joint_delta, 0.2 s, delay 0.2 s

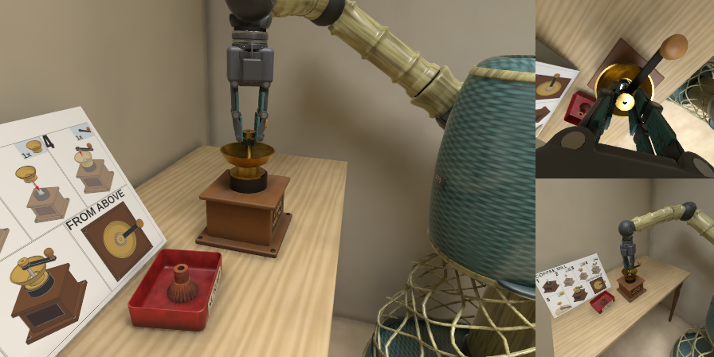R joints 124 12 77 94 -57 -83 -28, 650 162 228, 0 1 -100, -97 -24 0, 25. Torso joints 457. Camera 559 778 388, 8 -92 -39, -99 -10 3

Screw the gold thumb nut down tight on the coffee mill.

R569480416502572557968492
